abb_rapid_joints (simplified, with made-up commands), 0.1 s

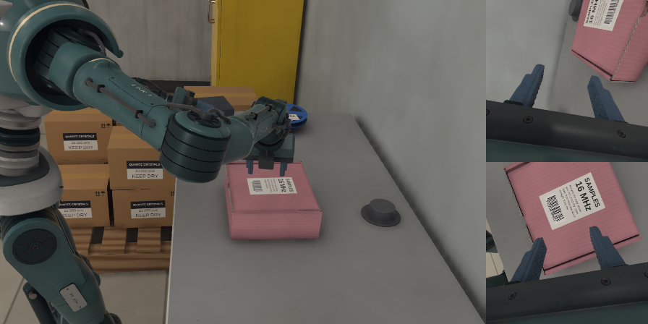R joints 59 75 -76 113 86 -48 -20, 447 -274 165, 32 41 -85, 80 -60 2, 60. L joints 40 26 -82 119 -19 -59 -19, 432 -58 184, 79 -51 -34, -31 15 -94, 60. Torso joints 476. Base. Camera -168 -1108 743, 48 73 -48, 85 -53 5
T_ROB_R: MoveAbsJ [59.3,75.3,-75.9,112.9,86.1,-48.3,-20.0], v10, fine, tool0;
T_ROB_R: g_MoveTo 59.9;
T_ROB_L: MoveAbsJ [39.8,25.8,-81.9,118.9,-18.5,-59.5,-19.1], v10, fine, tool0;
T_ROB_L: g_MoveTo 60.4;
Set_torso [476.4];
Set_base [0.0,0.0,0.0];

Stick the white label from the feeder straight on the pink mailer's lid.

T_ROB_R: MoveAbsJ [58.9,82.0,-74.5,115.3,92.3,-48.3,-25.3], v300, fine, tool0;
T_ROB_L: MoveAbsJ [39.8,25.8,-81.9,118.8,-18.5,-59.5,-19.1], v10, fine, tool0;
